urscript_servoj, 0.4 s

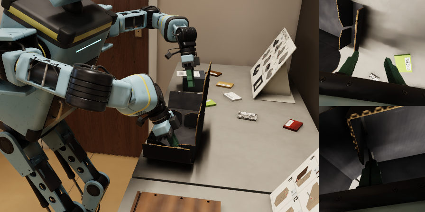R joints 119 26 -116 112 -126 65 -87, 515 -85 48, 46 5 -88, -11 99 0, 2. L joints 114 74 -93 120 -90 63 -127, 463 300 132, 24 -31 -92, -10 93 -34, 60. Torso joints 417. Base. Camera 762 -1033 669, -28 86 -43, 95 32 1
servoj([2.0830, 0.4571, -2.0185, 1.9533, -2.2074, 1.1261, -1.5238]) # right
rq_move(250) # right
servoj([1.9868, 1.2955, -1.6231, 2.0972, -1.5654, 1.1050, -2.2140]) # left
rq_move(116) # left
set_torso([0.417])
set_base([0.000, 0.000, 0.0000])

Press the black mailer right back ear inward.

servoj([2.0701, 0.4576, -2.0278, 1.9672, -2.2609, 1.1295, -1.4910]) # right
rq_move(255) # right
servoj([1.9870, 1.2916, -1.6222, 2.0956, -1.5687, 1.1092, -2.2099]) # left
set_base([0.000, 0.000, 0.0001])
